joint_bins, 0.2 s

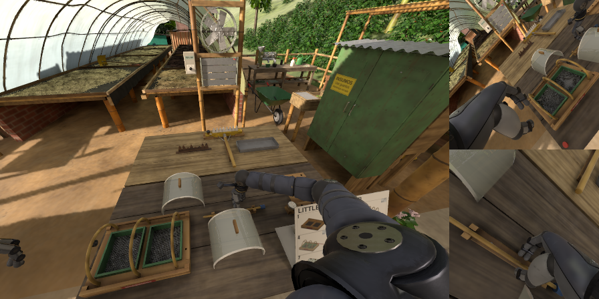R joints 37 49 -63 85 53 -68 53, 469 -303 47, -48 16 -86, 82 -27 -50, 22, tips 15 28 125, 24 65 125, 6 65 125, -10 40 66, -22 39 60. L joints 9 59 15 126 79 -90 -5, 419 330 378, 0 0 -100, -82 58 0, 29, tips 15 -25 124, 24 -69 125, 6 -69 125, -10 -40 66, -22 -39 60. Torso joints 912. Base. Head -28 38. Camera 126 -41 775, 69 -37 -62, -48 -88 0

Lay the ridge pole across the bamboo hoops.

124 125 127 124 125 133 128 53 128 130 128 128 127 128 128 126 128 128 128 128 128 128 128 128 128 128 128 128 128 128 76 128 128 128 128 128 128 128 128 128 128 128 128 128 128 128 128 128 128 128 128 128
